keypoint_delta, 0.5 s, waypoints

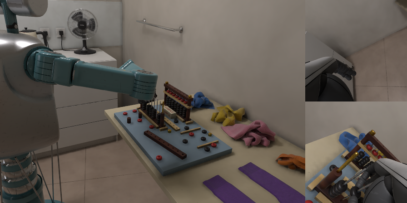R -8 501 1105, 0 100 0, 88 0 48, 9, tips 18 30 106, 18 64 107, 7 44 63. L -641 561 1308, -8 99 -11, -60 -14 -79, 96, tips 15 12 123, 21 -106 124, 4 -106 125. Base. Camera 1385, 2 40 92, 100 -4 0

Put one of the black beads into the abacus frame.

R500509500508500505493500496t500503499i500497499m500500500 L500500500 B500500500
